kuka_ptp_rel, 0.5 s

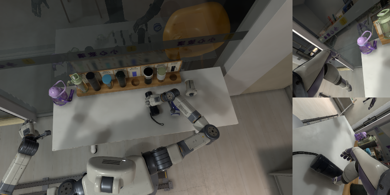R joints 6 69 -15 106 101 -61 -79, 455 -340 861, 26 2 -97, 9 99 4, 79, tips 15 0 125, 21 94 126, 4 94 126, -13 94 122, -27 93 108. L joints 64 91 -59 132 50 -70 62, 479 400 1050, 20 10 -97, -95 -24 -22, 96, tips 15 12 123, 21 -106 124, 4 -106 125, -13 -107 122, -28 -104 102. Torso joints 690. Base. Camera 42 -138 2177, 34 -12 -93, -34 -94 0

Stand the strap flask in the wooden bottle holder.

R: PTP_REL {A1 0.98, A2 -0.62, A3 -1.38, A4 -0.41, A5 -1.70, A6 -1.21, A7 -0.67}
